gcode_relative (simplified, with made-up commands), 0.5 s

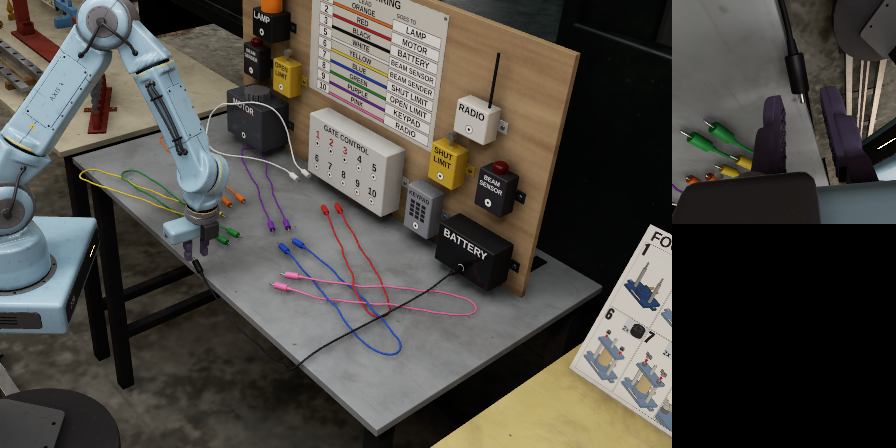R 442 21 46, -6 7 -100, -82 -57 1, 24. Base. Camera 623 -1336 1004, 6 84 -55, 100 -4 5

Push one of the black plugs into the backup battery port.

G91 G1 X-0.3 Y-3.1 Z-25.1 A2.8 B1.6 C0.1 S0.3
